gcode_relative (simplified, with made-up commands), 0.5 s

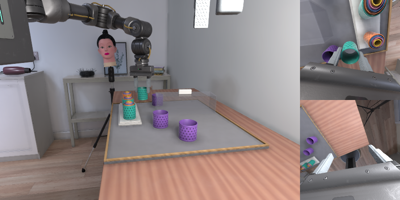R 575 -136 1134, 0 0 -100, 0 -100 0, 110. L 422 524 892, 1 0 -100, -97 25 -1, 50. Camera 517 -375 1094, -6 96 -27, 100 6 -1

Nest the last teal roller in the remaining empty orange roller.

T2 G91 G1 X-47.7 Y-19.9 Z56.0 A0.1 B0.4 C17.9 S47.8
